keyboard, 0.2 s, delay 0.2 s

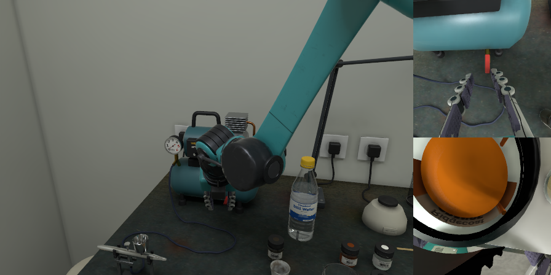R 833 128 540, 0 100 0, 96 0 -26, 116. L 28 417 656, 5 85 52, 100 -1 -7, 37. Camera 490, -1 33 94, 100 2 0

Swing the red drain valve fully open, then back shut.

L> x1
